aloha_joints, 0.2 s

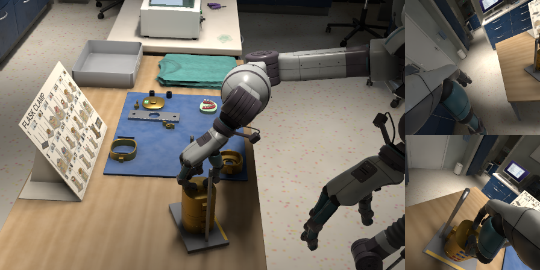R joints 103 18 -75 100 46 -83 60, 746 152 148, 0 1 -100, 95 30 0, 7, tips 26 38 134, 28 75 136, 9 56 79. L joints 83 111 -38 136 81 -73 58, 476 491 322, 1 0 -100, -92 -39 -1, 119, tips 22 14 152, 30 -130 154, 6 -130 154. Torso joints 435. Base. Camera 792 1243 1019, -4 -84 -54, -100 2 4
[1.444, 1.934, -0.658, 2.370, 1.416, -1.273, 1.008, 1.00, 0.022, 0.014, 0.152, 0.030, -0.130, 0.154, 0.006, -0.130, 0.154, 1.800, 0.310, -1.304, 1.747, 0.807, -1.456, 1.045, 0.06, 0.026, 0.038, 0.134, 0.028, 0.075, 0.136, 0.009, 0.056, 0.079, 0.435, 0.000, 0.000, 0.000]

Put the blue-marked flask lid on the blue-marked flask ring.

[1.444, 1.933, -0.658, 2.370, 1.416, -1.273, 1.008, 1.00, 0.022, 0.014, 0.152, 0.030, -0.130, 0.154, 0.006, -0.130, 0.154, 1.798, 0.310, -1.303, 1.746, 0.805, -1.455, 1.045, 0.00, 0.026, 0.038, 0.134, 0.028, 0.075, 0.135, 0.009, 0.056, 0.079, 0.435, 0.000, 0.000, 0.000]
